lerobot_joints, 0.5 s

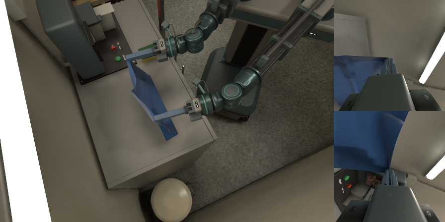R joints 12 26 26 -78 -48 -22, 612 -470 214, 50 -85 -16, 29 -1 96, 2. L joints -23 138 124 73 -33 25, 791 -288 213, 56 -82 -16, 24 -2 97, 2. Torso joints 623. Camera 969 -174 826, -32 -15 -94, -36 93 -2
{"right_j1.pos": 12.4, "right_j2.pos": 26.3, "right_j3.pos": 26.3, "right_j4.pos": -77.8, "right_j5.pos": -47.8, "right_j6.pos": -22.4, "right_grip.pos": 2, "left_j1.pos": -23.4, "left_j2.pos": 137.8, "left_j3.pos": 124.2, "left_j4.pos": 73.3, "left_j5.pos": -33.4, "left_j6.pos": 24.8, "left_grip.pos": 2, "t1.pos": 622.7}

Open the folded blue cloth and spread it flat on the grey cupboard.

{"right_j1.pos": 16.3, "right_j2.pos": 52.4, "right_j3.pos": 52.4, "right_j4.pos": -100.9, "right_j5.pos": -43.9, "right_j6.pos": -6.5, "right_grip.pos": 1, "left_j1.pos": -24.1, "left_j2.pos": 170.5, "left_j3.pos": 157.2, "left_j4.pos": 102.9, "left_j5.pos": -36.3, "left_j6.pos": 4.1, "left_grip.pos": 0, "t1.pos": 622.7}
